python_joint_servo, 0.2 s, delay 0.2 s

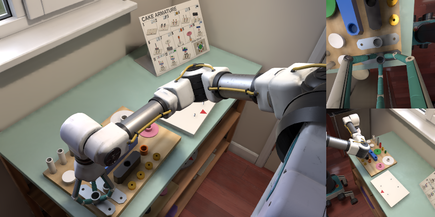R joints 59 22 -86 111 60 -93 -55, 453 34 60, 0 0 -100, -79 61 0, 26, tips 0 -20 199, 16 10 199, -17 10 199. Torso joints 427. Base. Camera 86 277 830, 39 -62 -69, -81 -58 7
arm.servo_j([1.033, 0.381, -1.495, 1.944, 1.046, -1.630, -0.962])
arm.gripper.move(0.026)
arm.move_thumb(0.000, -0.020, 0.199)
arm.move_index(0.016, 0.010, 0.199)
arm.move_middle(-0.017, 0.010, 0.199)
torso.move(0.427)
base.move(0.000, 0.000, 0.000)

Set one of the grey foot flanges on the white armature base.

arm.servo_j([1.087, 0.569, -1.404, 2.119, 1.156, -1.690, -1.008])
arm.gripper.move(0.011)
arm.move_thumb(0.000, -0.010, 0.196)
arm.move_index(0.004, 0.002, 0.195)
arm.move_middle(-0.005, 0.003, 0.195)
